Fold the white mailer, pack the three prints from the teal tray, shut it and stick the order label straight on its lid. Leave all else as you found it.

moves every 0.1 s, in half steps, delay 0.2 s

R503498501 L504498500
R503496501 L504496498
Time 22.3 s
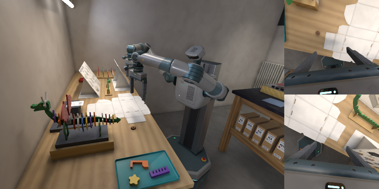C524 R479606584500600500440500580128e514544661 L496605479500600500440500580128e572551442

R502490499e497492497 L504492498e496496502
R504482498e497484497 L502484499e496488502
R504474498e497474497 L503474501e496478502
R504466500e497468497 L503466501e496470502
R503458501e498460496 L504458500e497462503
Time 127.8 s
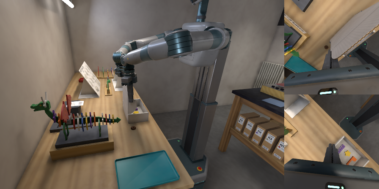C524 R475608523519595524577501437002e480533590 L487607461508600497531500595002e540511407

R518502487495546504500 L508500512500452504500
R518502485496546506500 L508500512501452506500
R518502485496548506500 L508500512501452506500
R517502484494548507500 L508500512501452506500
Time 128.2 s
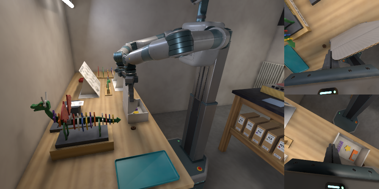C524 R478608520522596517557501418002e480535592 L488607463505600499504501600002e540510406

R515502484494548505500 L508500512501454508500
R513502485493546508500 L508500512501456508500
R517508490491536515500 L514504511500464515500
R523514496489526525500 L520508511496474526500
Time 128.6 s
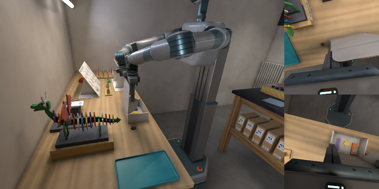C524 R480609518522597508532501405002e481538596 L489607465501600500477501597002e542512405

R528520503487514534500 L531512510493484534500e520510482
R532526507488506541500 L535516510490492540500e520516482
R531530510487502543500 L537520509489498543500
R529532511488502545500 L537522509487500543500
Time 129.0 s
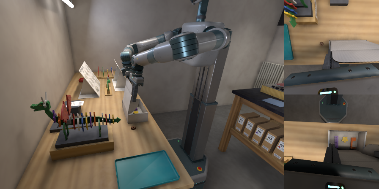C524 R484611516508600498516497401002e482541603 L492609466485599497460497592002e546513401

R526534510488500545500 L533524509487500543500
R525536511488498545500 L532526507486502542500
R519536513491492544500 L529526506483508541500e505566511
R518536516498486543500 L527526505479514536500
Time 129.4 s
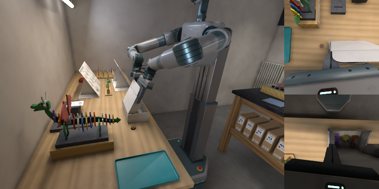C524 R488616517485599492516494401002e484544606 L497612468463592490461494592002e548519400

R513534518504482542500 L523526503473518532500
R510532517507480541520 L521524502473518528500
R506522513506486528500 L516518501480514520500
hold
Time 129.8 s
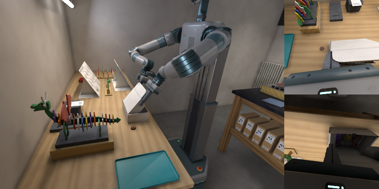C524 R491622519462592487524496403002e487551607 L501616469442580484468497595002e549531402

hold
R508494503
R539472509e496496491
R567450522e486478480
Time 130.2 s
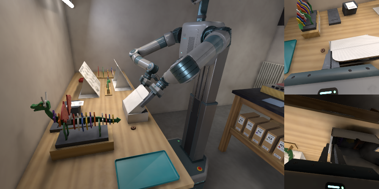C524 R492625521452587487530502405022e488554605 L503619469434573481474502597002e548536404

R557444553e480454509
R517450580502498499500e481438559 L503500501499500503500
R468444578502492490500e481412603 L507510501495500513500
R437432550499484478500e486398619 L509520505492500526500e516566517
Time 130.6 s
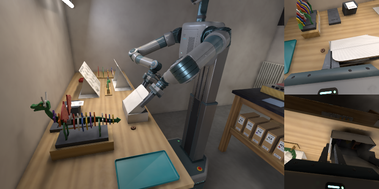C524 R499619524452586486530502405022e486551604 L503619469435573481474502597002e548536404

R422436492497478469500e484402582 L512528508489500534500e533598520
R420456440495476465500e485422529 L513532505489500538500e548610518
R433480416497478469500 L514534502490500540500e557610520
R451496417497482475500 L513534499489500538500e559600519
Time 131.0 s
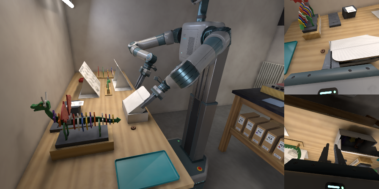C524 R491609533461591483537499407022e484536620 L504621469427565478474503596002e551545406

R464504426497486479500 L511524500492500526500e543568513
R470508434496486482540
R474512437496486482540
R476516436496486482540
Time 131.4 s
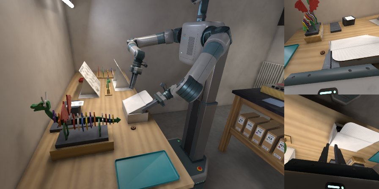C524 R481607519479595479547491412022e481530616 L505627469415547475473503596002e560562409

R478518433496488482540
R480518432497488484540
R485522434497488484518
R491526436497486484500
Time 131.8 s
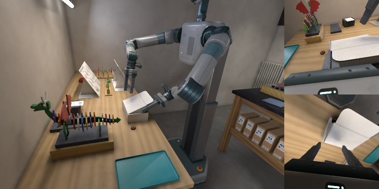C524 R477610508491597476552484416102e480530608 L506627470414545474473503596002e561563409

R495530436497488484500
R497530435497488484500
R500532436498490486500
R504536437500492489500
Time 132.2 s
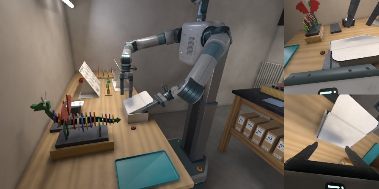C524 R474615497503597475556477420120e480534598 L506627470415545474473503596002e561563409

R507538438499494492500
R510540440499496494500
R512550459498496496500
R514556483
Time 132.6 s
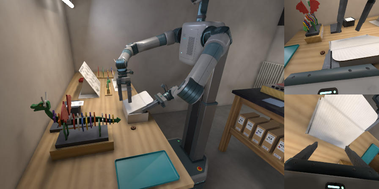C524 R475621486512596475558473424120e482539585 L506627470415545474473503596002e561563410

R511546500
hold
hold
hold
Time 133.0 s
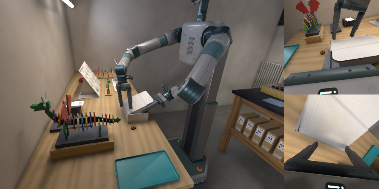C524 R476630481515596475559471425120e484544579 L506627469415545475473503596002e561563410

hold
L501498502498500501520
hold
hold
